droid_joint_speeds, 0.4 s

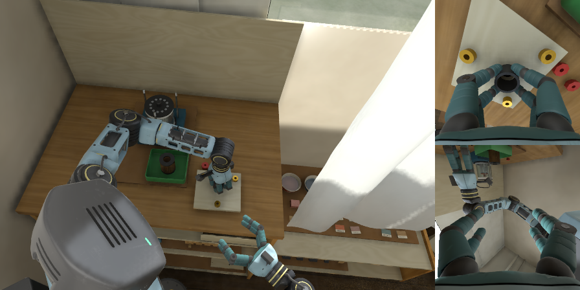R joints 47 46 -75 104 -25 48 -12, 357 38 220, -25 97 0, -97 -25 0, 80, tips 19 -48 131, 19 48 131, -19 48 131, -19 -48 131. L joints 51 56 -69 103 67 -83 -50, 450 261 51, 0 0 -100, 8 100 0, 12, tips 20 13 129, 19 -15 130, -19 -16 130, -19 15 130. Torso joints 785. Base. Camera 137 -150 1052, 33 46 -82, 86 -51 5

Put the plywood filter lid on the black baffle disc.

[0.00, 0.00, 0.00, 0.00, 0.00, 0.00, 0.00, 0.28, 0.000, 0.000, 0.000, 0.000, 0.000, 0.000, 0.000, 0.000, 0.000, 0.000, 0.000, 0.000, 0.11, 0.09, 0.10, 0.14, 0.13, -0.18, 0.02, 1.00, 0.000, 0.000, 0.000, 0.000, 0.000, 0.000, 0.000, 0.000, 0.000, 0.000, 0.000, 0.000, 0.000, 0.000, 0.000, 0.000]
